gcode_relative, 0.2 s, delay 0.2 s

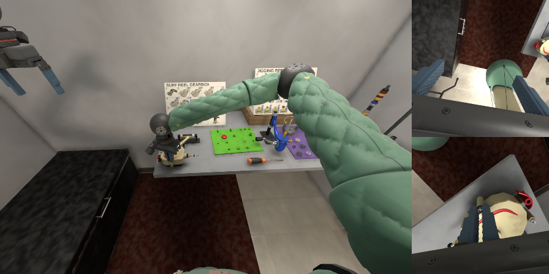R 585 139 886, 0 0 -100, 39 92 0, 7. L 603 499 1233, 0 0 -100, 0 -100 0, 110. Base. Head -4 41. Camera 128 -2 1420, 75 -5 -66, -7 -100 0

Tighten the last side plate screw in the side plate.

T1 G91 G1 X0.0 Y0.0 Z0.0 A0.0 B-0.1 C-13.1 S22.4
